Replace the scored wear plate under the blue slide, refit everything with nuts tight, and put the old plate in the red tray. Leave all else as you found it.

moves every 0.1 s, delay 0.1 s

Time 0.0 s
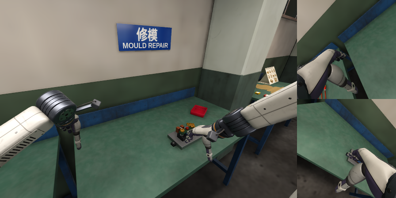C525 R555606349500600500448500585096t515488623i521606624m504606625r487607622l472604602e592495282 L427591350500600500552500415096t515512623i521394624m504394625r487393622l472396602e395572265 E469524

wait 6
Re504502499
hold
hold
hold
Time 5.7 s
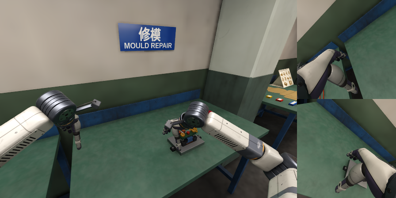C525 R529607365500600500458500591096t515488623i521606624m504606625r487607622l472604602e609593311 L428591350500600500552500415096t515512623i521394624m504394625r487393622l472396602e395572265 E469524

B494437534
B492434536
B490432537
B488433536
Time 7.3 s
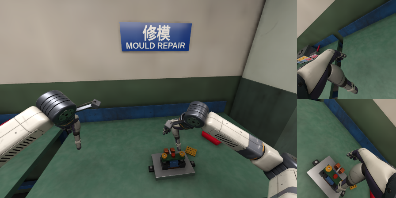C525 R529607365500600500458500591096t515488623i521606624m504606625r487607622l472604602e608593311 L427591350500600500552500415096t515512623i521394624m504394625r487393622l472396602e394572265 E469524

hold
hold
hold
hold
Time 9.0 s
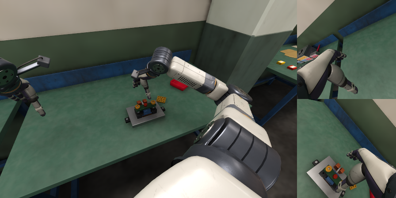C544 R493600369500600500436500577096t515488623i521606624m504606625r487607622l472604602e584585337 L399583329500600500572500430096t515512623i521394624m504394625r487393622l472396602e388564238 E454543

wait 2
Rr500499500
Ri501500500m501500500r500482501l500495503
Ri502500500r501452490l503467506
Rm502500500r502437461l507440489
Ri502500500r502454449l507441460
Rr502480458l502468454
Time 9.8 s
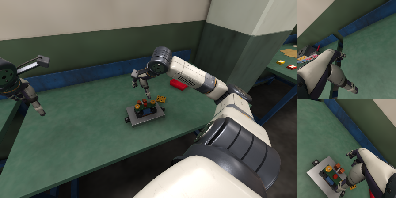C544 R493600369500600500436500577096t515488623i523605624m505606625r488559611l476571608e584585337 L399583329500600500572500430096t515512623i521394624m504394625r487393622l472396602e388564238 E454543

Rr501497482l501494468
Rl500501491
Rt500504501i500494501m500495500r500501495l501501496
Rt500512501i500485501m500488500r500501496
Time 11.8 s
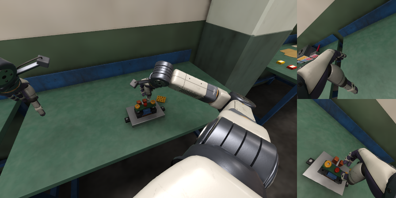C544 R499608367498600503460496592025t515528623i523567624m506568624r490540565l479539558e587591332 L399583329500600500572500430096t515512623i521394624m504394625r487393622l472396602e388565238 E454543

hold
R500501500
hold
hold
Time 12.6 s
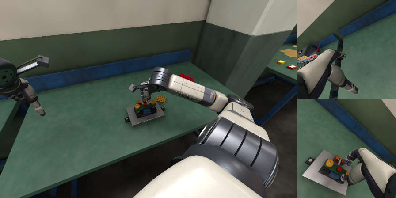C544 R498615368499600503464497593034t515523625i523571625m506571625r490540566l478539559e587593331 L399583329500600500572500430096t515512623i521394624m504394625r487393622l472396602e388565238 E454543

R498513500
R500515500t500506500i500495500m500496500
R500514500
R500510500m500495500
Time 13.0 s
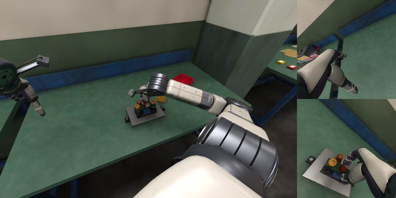C544 R498620368499600503464497593029t515525625i523568625m506570625r490540566l478539559e586595330 L399583329500600500572500430096t515512623i521394624m504394625r487393622l472396602e388564238 E454543

Rt500503499i500499500m500499500
Rt501508498i500497499m500497499r500500499l501500499
Rt500499500i501500500m500499500r500500501l501500500
Rt500503500i500496500m500496500
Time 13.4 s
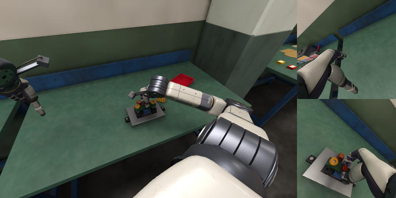C544 R498622368499600503464497593019t515532624i523565625m506566625r490540565l479539559e587596329 L399583329500600500572500430096t515512623i521394624m504394625r487393622l472396602e388564238 E454543

Rt500497501r500500501
Rt500498500i500496500m500496500
Ri500495500m500496500
Rm500496500
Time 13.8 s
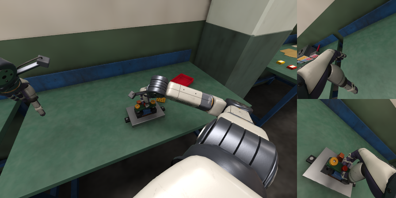C544 R498622368499600503464497593018t515529624i524562625m506562625r490540566l479539559e587596329 L399583329500600500572500430096t515512623i521394624m504394625r487393622l472396602e388565238 E454543

Rt500507499i500498499m500499499r500500499
Rt501513497i499496498m500497498r500500497l500500498
Rt501515496i499495498m500496498
Ri499494498m500495498r500500497l500500497
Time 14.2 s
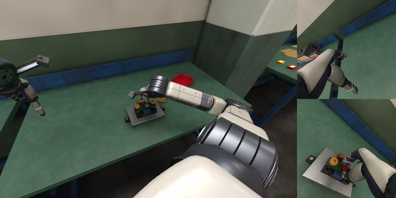C544 R498622368499600503464497593013t515532624i524560625m506561625r490540565l479539558e587596329 L399583329500600500572500430096t515512623i521394624m504394625r487393622l472396602e388565238 E454543

R500500500t501512496i499492497m500493497r500500497
Rt501512496r500500497l501500498
Rt501513496r500500497l501501498
Ri498493498r500500497l501501498
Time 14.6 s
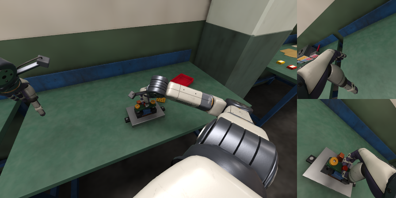C544 R498622368499600503464497593012t515533624i524559625m506560624r490540561l479539556e587596329 L399583329500600500572500430096t515512623i521394624m504394625r487393622l472396602e388564238 E454543

R500499500t502514496l500500498
R500493500t502515496r500501497l500500498
R500484500i499492497l500500498
R500475500500501500500
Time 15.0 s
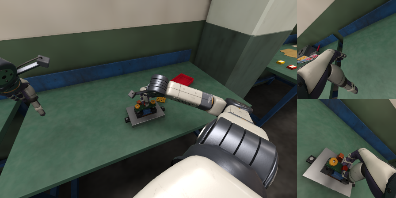C544 R498620368499600503464497593012t515533624i524560625m506560624r491540558l479540553e587596329 L399583329500600500572500430096t515512623i521394624m504394625r487393622l472396602e388565238 E454543

R498469499
R492467494500502500500r499501499l500501499
R485470488500504500500
R473480479500506500500e460502524
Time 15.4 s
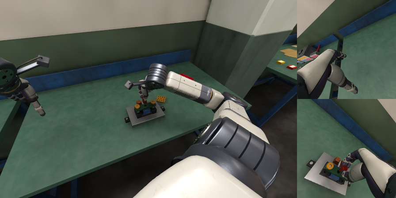C544 R496609367499600503465497594012t515533624i524559625m506560624r490541557l479540552e583593334 L399583329500600500572500430096t515512623i521394624m504394625r487393622l472396602e388564238 E454543

R463491472500506500500t502515495r500501499l500501499e450502526
R458501468500506500500e446501524
R457507468500506500500e446497521
R459512469500506500500e451484521
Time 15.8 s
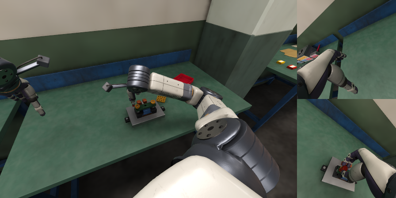C544 R481605354499600503475496597012t515533624i524559625m506560624r490542556l478542551e564593344 L399583329500600500572500430096t515512623i521394624m504394625r487393622l472396602e388564238 E454543

R462515470500506500500e455471521
R463519471499506500500e454468518
R463522470499506500500e449472513
R463526471500506500500e446481506
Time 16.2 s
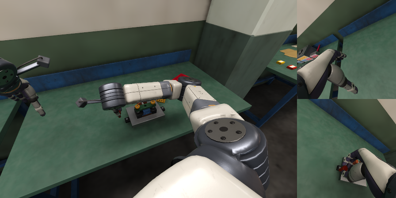C544 R464612342500600504483496599012t515533624i524559625m506560624r490542556l478542551e544584352 L399584329500600500572500430096t515512623i521394624m504394625r487393622l472396602e388565238 E454543

R464528472500506500500e446489499
R467532474499506500500e450493495
R472535477499506500500e456494493
R481533485500505500500e468494494
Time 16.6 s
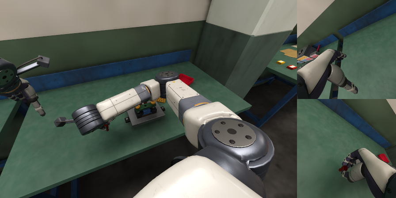C544 R450624331500600504492497600012t515533624i524559625m506560624r490542556l478542551e522578353 L399583329500600500572500430096t515512623i521394624m504394625r487393622l472396602e388564238 E454543

R490528492500503500500e481495496
R497519497e492495499
R500512499e496495500
R501505500e500497501
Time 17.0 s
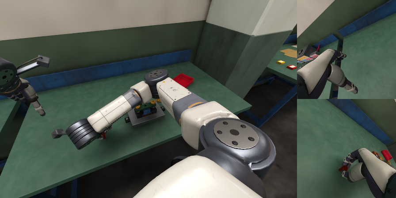C544 R446635328501600504496496600012t515533624i524559625m506560624r490542556l478542551e512576351 L399583329500600500572500430096t515512623i521394624m504394625r487393622l472396602e388564238 E454543

Re500499500
hold
hold
Rt502509497i499496498m500496498
Rt500502500i500499500m500499500
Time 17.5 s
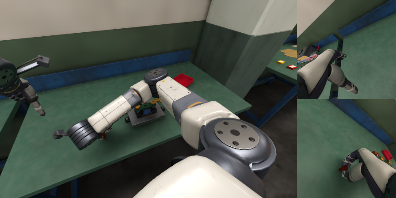C544 R446636328501600504496496600012t515533624i524559625m506560624r490542556l478542551e512575351 L399583329500600500572500430096t515512623i521394624m504394625r487393622l472396602e388565238 E454543

Rt500498500i500502500m500502500
Rt500496500i500504500m500504500
Rt500493500i500508500m500508500r500499502l500499501
Rt500493500i500508500m500508500r500497503
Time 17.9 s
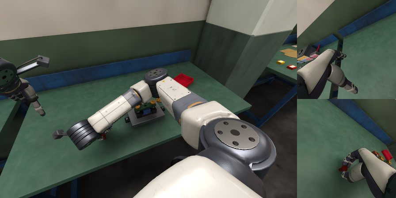C544 R446635328501600504496496600016t515531624i525562625m506563625r490542556l478542551e512575351 L399583329500600500572500430096t515512623i521394624m504394625r487393622l472396602e388565238 E454543

Rm500504500r500498506l501498505
Rt500498500i499502501m500501501l500499503
R500497500t500496500i499504501m500504501l501499506
R499489500t500496500r500500502e497486502
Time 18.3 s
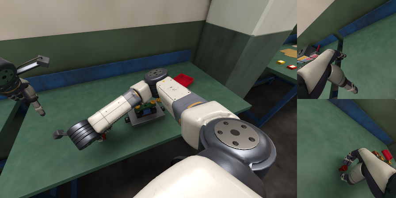C544 R446636328501600504496496600030t515524624i524570625m506569625r490540561l478540555e512575351 L399583329500600500572500430096t515512623i521394624m504394625r487393622l472396602e388565238 E454543

R501478502500501500500i500503500r500500502l501499504e497470505
R506465505500503501500r500500502l500500502e501455507
R514459510500505500500r500500502l500500501e509446508
R525460517499505500500r500500502e523442507
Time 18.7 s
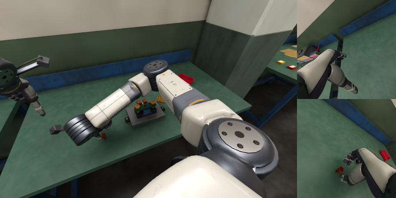C544 R447627329500600504498496600038t515521624i524573626m506573626r490540564l479539559e511565353 L399584329500600500572500430096t515512623i521394624m504394625r487393622l472396602e388565238 E454543

R533466524499506500500e537450507
R539472528499506500500e548468506
R541476530499506499500
R542481530499506499500
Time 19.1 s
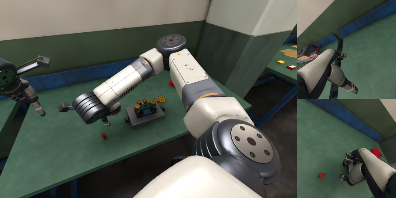C544 R458614336500600503505497600038t515521624i524573626m506573626r490540566l479539559e525545356 L399584329500600500572500430096t515512623i521394624m504394625r487393622l472396602e388565239 E454543

R542484531499506500500
R544487532500506500500
R544491532500506499500e556502491
R545495532500507499500
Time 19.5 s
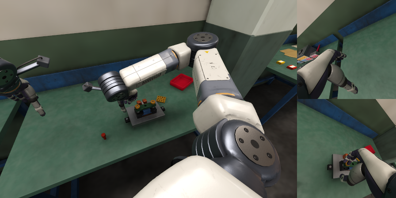C544 R475606349500600501513499599038t515521624i524573626m506573626r490540566l479539559e550545355 L399584329500600500572500430096t515512623i521394624m504394625r487393622l472396602e388565238 E454543

R545499533500507500500
R545504532500506500500
R542511531499506500500
R536521526499506500500
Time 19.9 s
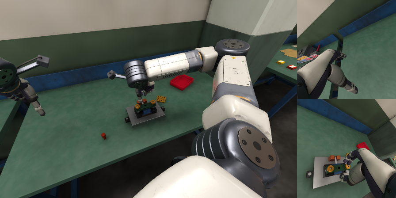C544 R494604362500600501523499597038t515521624i524573626m506573626r490540566l479539559e573549349 L399583329500600500572500430096t515512623i521394624m504394625r487393622l472396602e388564238 E454543

R527528519500505500500
R514531511501503500500
R505530504500502500500t500501500i500498500m500499500
R500524500t501510499i499494499m500495499r500500499l500500499
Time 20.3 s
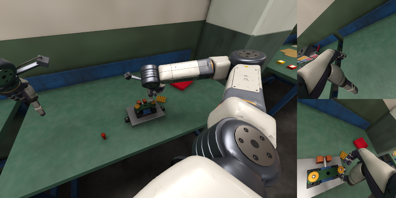C544 R508615372500600500530500595038t515521624i524573626m506573626r490540566l479539559e583554344 L399583329500600500572500430096t515512623i521394624m504394625r487393622l472396602e388564238 E454543

R500516500t500502500i500498500m500498500r500500501l500499500
R500507500t501512498i499493499m500494498r500501499l500500499
Rt500501500i500499500m500498500r500500501l500500501
Rt500498500i501500500m500499500
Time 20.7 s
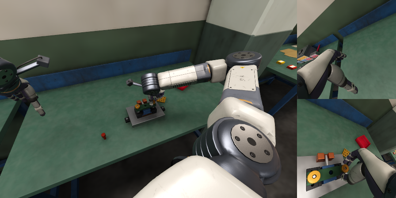C544 R508622372500600499531501595030t515526624i523569625m506570625r490540566l478539559e582555344 L399583329500600500572500430096t515512623i521394624m504394625r487393622l472396602e388564238 E454543

Ri501496500m500497501
Ri500496500m500496500
Ri500495500m500495500
Rt500502500i499499500m500499500
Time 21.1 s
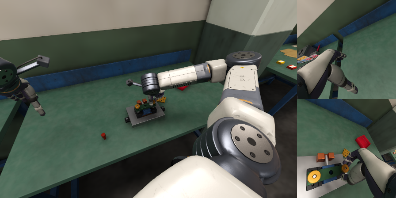C544 R508622372500600500531500595027t515525624i524566625m506567625r490540566l478539560e582555345 L399583329500600500572500430096t515512623i521394624m504394625r487393622l472396602e388564238 E454543

Rt501513498i499495499m500495498r500501498l501500498
Rt502523494i498490497m499490496r500500497l501500497
Rt502526491i498487495m499488494
Ri498487495r500500497l501500497
Rt503525491i498485495m500486495r500500497
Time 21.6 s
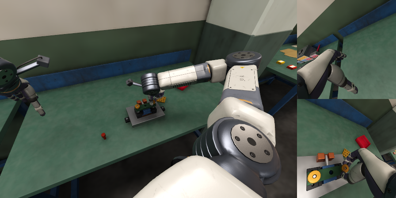C544 R508622372500600499531501595020t515529623i524564625m506564624r490540563l479539557e582555344 L399583329500600500572500430096t515512623i521394624m504394625r487393622l472396602e388564238 E454543

Rm500487495l500500498
Rr500500497l500500498
hold
Rr500501497l500501498
Rt502524492m500488495l500501498
R500500500500493500500t502521493i498488496m500490496r500501498
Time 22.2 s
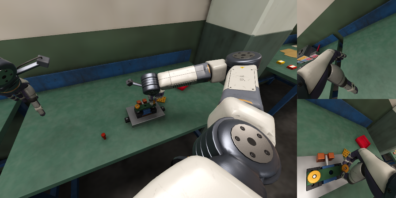C544 R508622372500600499531500595020t515529624i524563625m506563625r490540559l479540554e582555344 L399583329500600500572500430096t515512623i521394624m504394625r487393622l472396602e388564238 E454543

R500500500500484500500t502518494l500501498
R500500500500473500500t501517495i498490497m500492497r499501499
R500500500500464500500t501514497i499492498m500493498
R500500500500456500500t500506499i500497499m500497499r500501500l500500501
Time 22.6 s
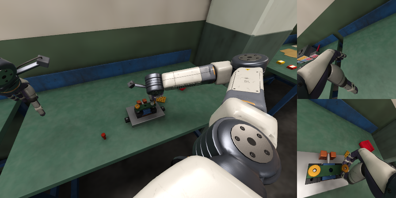C544 R508622372500600499510501599020t516528624i524563625m506563625r490541557l478541551e587556341 L399583329500600500572500430096t515512623i521394624m504394625r487393622l472396602e388564238 E454543

R501500500500453500500t500499500i500501500m500501500r501499501l500499501
R501500506501465501500t500498500i500503500m500503500
R501500514501484501500t499496500i500504500m500504500
R507499516m500504500
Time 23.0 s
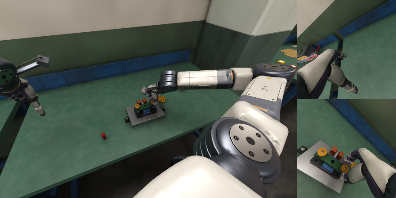C544 R508622373501600500453500588025t516526624i524565625m506565625r491541558l478540552e599559330 L399583329500600500572500430096t515512623i521394624m504394625r487393622l472396602e388565239 E454543

R515500512e509507488
R517501500t499505499e513507485
R513500487i500501500m500501500r500500502l501500502
R504500478t500501500r499500504l500500502
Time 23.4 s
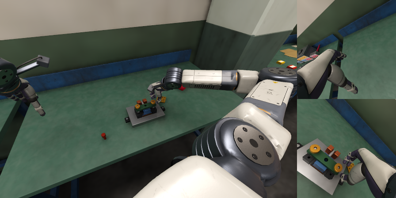C544 R513622377500600500451500587031t515523624i524568625m506569625r491540558l478540552e603561326 L399583329500600500572500430096t515512623i521394624m504394625r487393622l472396602e388564238 E454543

R495499477r499499504l501499505
R486500479i500499500l500499504
R478501480i501492499r500500502l500499504
R475501485i500485498r500500502l500500502
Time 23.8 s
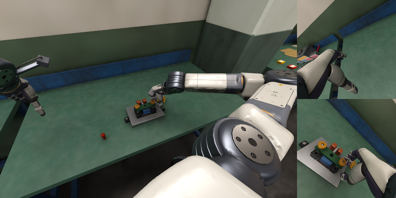C544 R512622369500600501452499588037t515524624i523582626m506569625r490540562l479539556e604561324 L399583329500600500572500430096t515512623i521394624m504394625r487393622l472396602e388564238 E454543

R474501491i499484498
R481501503i499493499m501488498r500500502
R488501516i500501500m500490498
R498501523i500504501m500498500
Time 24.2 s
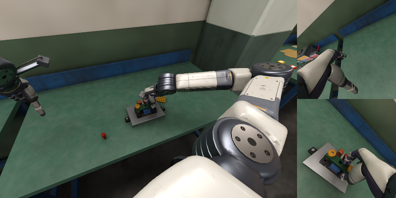C544 R504622368500600501451500587029t515524624i524566625m506571625r490540564l479539558e597559333 L399583329500600500572500430096t515512623i521394624m504394625r487393622l472396602e389564239 E454543

R506500524m500501500l500500501
R513499521r500500501
R520499517m500502500
R524500511t490506499
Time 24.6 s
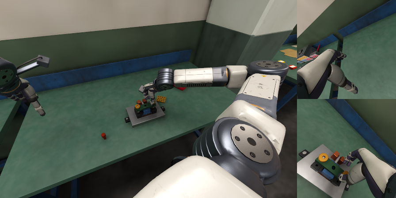C544 R504622376500600500451500587036t524518625i524569626m506569625r490540565l478539559e596558334 L399583329500600500572500430096t515512623i521394624m504394625r487393622l472396602e388564239 E454543

R527501506t489509499
R521501496t488516498e517508480
R512501484t496507499
R502499477t499501500
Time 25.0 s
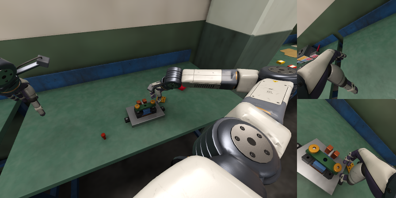C544 R512622378500600500451500587033t516522624i524570626m506570625r490540566l478539559e602560326 L399583329500600500572500430096t515512623i521394624m504394625r487393622l472396602e388564238 E454543

R494499475t501498501
R487500479
R479501481
R476501487i501484498
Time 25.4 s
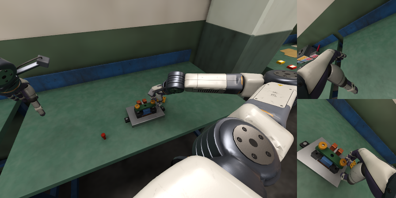C544 R512621369500600501452499588037t514525625i523583627m506570625r490540566l478539559e604561324 L399583329500600500572500430096t515512623i521394624m504394625r487393622l472396602e388564238 E454543

R474500491i500483497m501495499
R480501503i500491498m501488498
R488500515i500501500m501490498
R498501523i500504501m501498500
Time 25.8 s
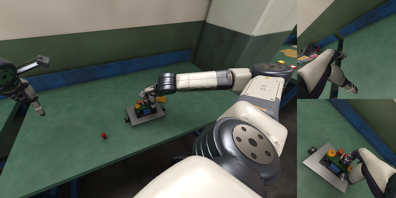C544 R504621368501600501451500587029t515524625i524565624m506571625r490540566l478539559e597559333 L399583329500600500572500430096t515512623i521394624m504394625r487393622l472396602e389565239 E454543

R506501525
R513500521m500502501
R520499517
R525500511t490507498
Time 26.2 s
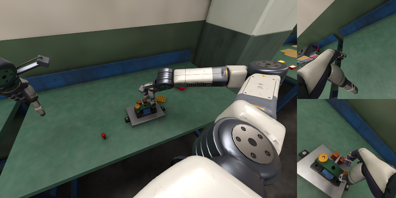C544 R504621376500600500451500587036t524518626i524569625m507569625r490540566l478539559e596558334 L399583329500600500572500430096t515512623i521394624m504394625r487393622l472396602e388565239 E454543

R527501506t488509499
R522501496t488516498
R512501484t495507499e512507484
R502499477t499501500
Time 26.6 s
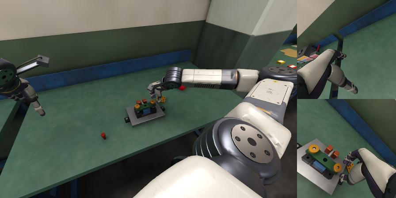C544 R513622377500600500451500587030t516524624i524569625m506569626r490540566l478539559e602560326 L399583329500600500572500430096t515512623i521394624m504394625r487393622l472396602e388564238 E454543

R493498475t501498501
R487500479
R479501480t501498500
R476501486i501484499
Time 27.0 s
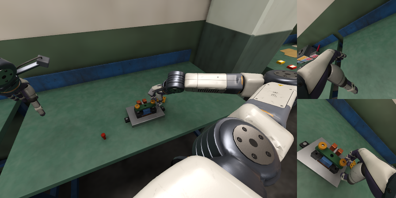C544 R512621369500600501452499588037t515525625i523582626m506570626r490540566l478539559e604561324 L399583329500600500572500430096t515512623i521394624m504394625r487393622l472396602e388564238 E454543

R474501491i499484499
R480501503i499491499m501488497
R488500515i500501500m500490497
R498501523m500498499
